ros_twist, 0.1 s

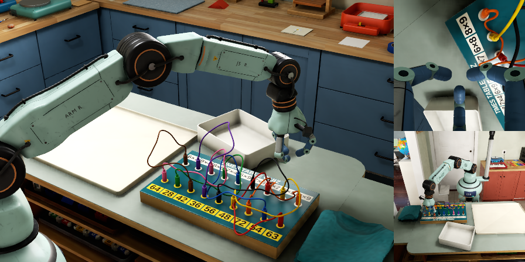R 566 -390 923, 9 -14 -99, -50 85 -16, 25, tips 0 -21 132, 18 10 132, -18 11 133. Base. Camera -535 -870 1669, 71 50 -49, 57 -82 -2

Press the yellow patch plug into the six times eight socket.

twist: {linear: {x: -0.055, y: 0.000, z: -0.067}, angular: {x: 0.14, y: 0.06, z: 0.01}}
gripper: {position: 0.025}
thumb: {thumb_x: 0.000, thumb_y: 0.000, thumb_z: 0.000}
index: {index_x: 0.000, index_y: 0.000, index_z: 0.000}
middle: {middle_x: 0.000, middle_y: 0.000, middle_z: 0.000}
cmd_vel: {linear: {x: 0.000, y: 0.000}, angular: {z: 0.00}}
